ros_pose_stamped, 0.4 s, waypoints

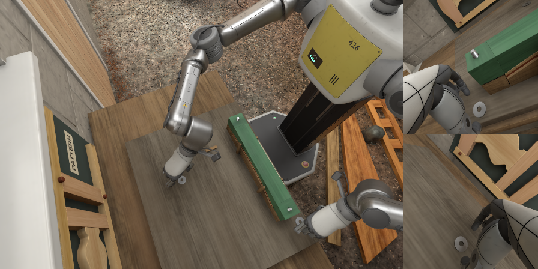R 719 106 63, 0 0 -100, 95 32 0, 36, tips 13 15 126, 16 86 127, 7 47 80, -11 44 71. L 388 416 63, 0 0 -100, -98 -19 0, 36, tips 13 -14 126, 17 -86 127, 7 -47 80, -11 -44 71. Base. Camera 719 318 835, -16 -40 -90, -92 39 -1
right_pose: {position: {x: 0.7195, y: 0.1065, z: 0.0629}, orientation: {x: 0.581, y: 0.814, z: 0.000, w: 0.000}}
right_gripper: {position: 0.0357}
right_thumb: {thumb_x: 0.0134, thumb_y: 0.0146, thumb_z: 0.1259}
right_index: {index_x: 0.0165, index_y: 0.0861, index_z: 0.1272}
right_middle: {middle_x: 0.0070, middle_y: 0.0469, middle_z: 0.0804}
right_ring: {ring_x: -0.0109, ring_y: 0.0435, ring_z: 0.0712}
left_pose: {position: {x: 0.3877, y: 0.4157, z: 0.0630}, orientation: {x: -0.772, y: 0.636, z: 0.001, w: 0.000}}
left_gripper: {position: 0.0360}
left_thumb: {thumb_x: 0.0134, thumb_y: -0.0144, thumb_z: 0.1258}
left_index: {index_x: 0.0165, index_y: -0.0861, index_z: 0.1273}
left_middle: {middle_x: 0.0065, middle_y: -0.0471, middle_z: 0.0804}
left_ring: {ring_x: -0.0108, ring_y: -0.0436, ring_z: 0.0712}
base: {forward: 0.0000, left: 0.0000, turn_left: 0.000}

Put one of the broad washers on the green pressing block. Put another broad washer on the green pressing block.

right_pose: {position: {x: 0.7207, y: 0.1151, z: 0.0371}, orientation: {x: 0.581, y: 0.814, z: 0.000, w: 0.000}}
right_gripper: {position: 0.0271}
right_thumb: {thumb_x: 0.0144, thumb_y: 0.0196, thumb_z: 0.1219}
right_index: {index_x: 0.0165, index_y: 0.0765, index_z: 0.1234}
right_middle: {middle_x: 0.0069, middle_y: 0.0474, middle_z: 0.0803}
right_ring: {ring_x: -0.0105, ring_y: 0.0435, ring_z: 0.0712}
left_pose: {position: {x: 0.3928, y: 0.4104, z: 0.0362}, orientation: {x: -0.772, y: 0.636, z: 0.001, w: 0.000}}
left_gripper: {position: 0.0262}
left_thumb: {thumb_x: 0.0144, thumb_y: -0.0204, thumb_z: 0.1218}
left_index: {index_x: 0.0166, index_y: -0.0767, index_z: 0.1235}
left_middle: {middle_x: 0.0065, middle_y: -0.0469, middle_z: 0.0806}
left_ring: {ring_x: -0.0109, ring_y: -0.0435, ring_z: 0.0714}
base: {forward: 0.0001, left: 0.0001, turn_left: 0.000}
